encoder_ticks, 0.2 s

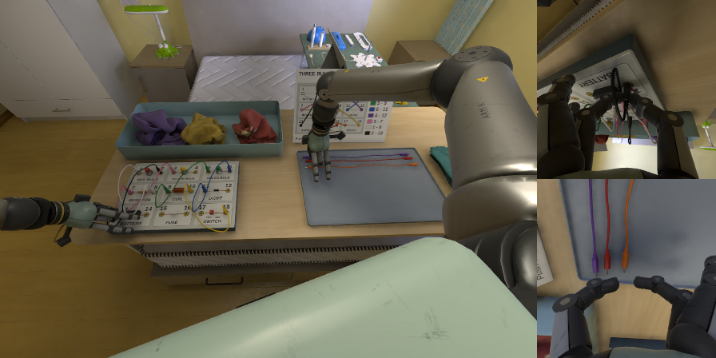R joints 96 44 -122 79 -63 9 -47, 581 -361 62, 0 0 -100, -99 11 0, 18, tips 0 -19 129, 23 102 129, 0 17 130, -23 102 129. L joints 93 66 -123 93 -31 12 -20, 577 352 62, 33 -40 -85, 76 65 -2, 4, tips 0 12 143, 23 -78 145, 0 -10 146, -23 -79 145. Torso joints 767. Base. Head -19 54. Camera 122 -24 684, 55 -19 -81, -32 -95 0
3140,2547,659,2950,1331,2151,1513,18,0,-19,129,23,102,129,0,17,130,-23,102,129,3104,2802,648,3105,1701,2186,1825,4,0,12,143,23,-78,145,0,-10,146,-23,-79,145,767,0,0,2048,1837,2664

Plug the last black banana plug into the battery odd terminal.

3140,2545,659,2948,1330,2152,1513,19,0,-19,129,23,102,129,0,17,130,-23,102,130,3095,2798,645,3097,1705,2187,1823,0,0,-8,133,23,-78,145,0,22,126,-23,-79,145,766,0,0,2048,1839,2664
